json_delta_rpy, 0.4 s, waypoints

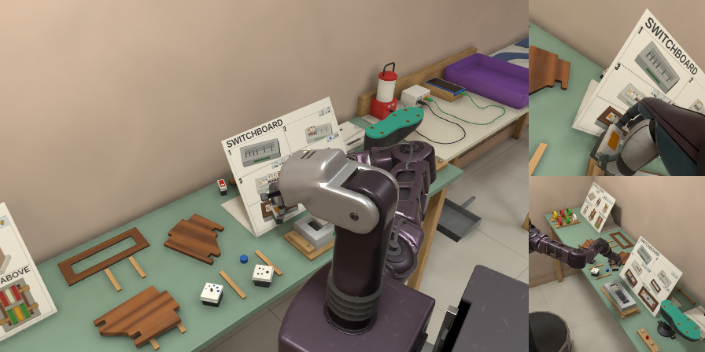R 444 -415 905, 0 1 -100, 80 -59 0, 26, tips 13 13 104, 12 65 105, 5 38 53, -8 35 47, -18 35 43. Base. Camera -77 342 1713, 48 -64 -60, -81 -58 -2

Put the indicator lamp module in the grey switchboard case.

{"arm": {"position": {"x": 0.8, "y": 2.6, "z": 1.0}, "rotation": {"roll": -0.6, "pitch": 0.1, "yaw": -0.2}, "grip": 0.15, "thumb": {"thumb_x": 0.9, "thumb_y": 13.6, "thumb_z": -1.9}, "index": {"index_x": 1.4, "index_y": -12.8, "index_z": -2.1}, "middle": {"middle_x": 0.0, "middle_y": 0.0, "middle_z": -0.1}, "ring": {"ring_x": 0.0, "ring_y": 0.6, "ring_z": -0.1}, "little": {"little_x": 0.3, "little_y": 0.0, "little_z": -0.1}}, "base": {"forward": -9.2, "left": -18.9, "turn_left": -1.7}}
